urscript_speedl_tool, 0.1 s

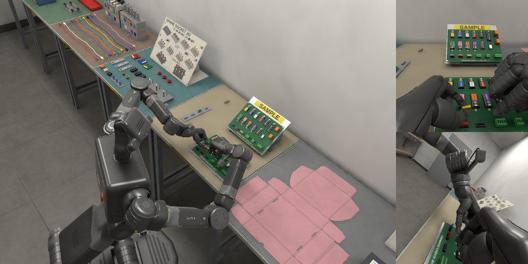R 129 1260 1132, -27 91 32, -59 -42 69, 0, tips 21 44 80, 18 47 124, 6 44 74, -10 40 66, -22 38 60. L 100 1284 1192, 50 79 -35, -58 0 -81, 0, tips 15 -39 124, 16 -54 125, 6 -45 63, -10 -43 56, -22 -42 51. Base. Camera 1346, 3 70 71, 100 -5 0

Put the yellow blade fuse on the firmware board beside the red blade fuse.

speedl(in_tool([0.000, 0.000, 0.000, 0.00, 0.00, 0.00]), a=5) # right
rq_move(255) # right
set_thumb([0.000, 0.000, 0.000]) # right
set_index([0.000, 0.000, 0.000]) # right
set_middle([0.000, 0.000, 0.000]) # right
set_ring([0.000, 0.000, 0.000]) # right
set_little([0.000, 0.000, 0.000]) # right
speedl(in_tool([0.044, 0.048, 0.065, -0.23, 0.00, 0.30]), a=5) # left
rq_move(255) # left
set_thumb([0.000, 0.000, 0.000]) # left
set_index([0.000, 0.000, 0.000]) # left
set_middle([0.000, 0.000, 0.000]) # left
set_ring([0.000, 0.000, 0.000]) # left
set_little([0.000, 0.000, 0.000]) # left
set_base([0.000, 0.000, 0.00])
